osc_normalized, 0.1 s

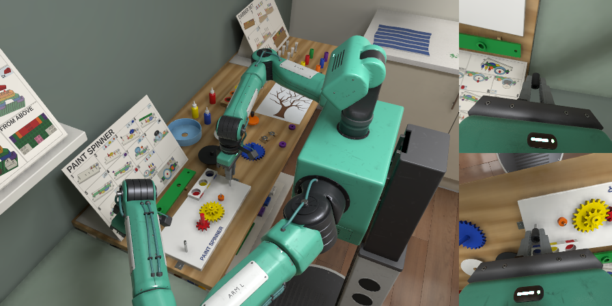R 414 -27 80, 0 0 -100, 1 100 0, 17. L 555 359 155, 39 0 -92, -1 100 0, 17. Base. Camera 5 812 1050, 32 -66 -68, -90 -44 0

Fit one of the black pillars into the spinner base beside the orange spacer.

[0.000, 0.000, -0.062, 0.000, 0.000, 0.000, 1.00, 0.000, 0.000, 0.000, 0.000, 0.000, 0.000, 1.00, 0.000, 0.000, 0.000]
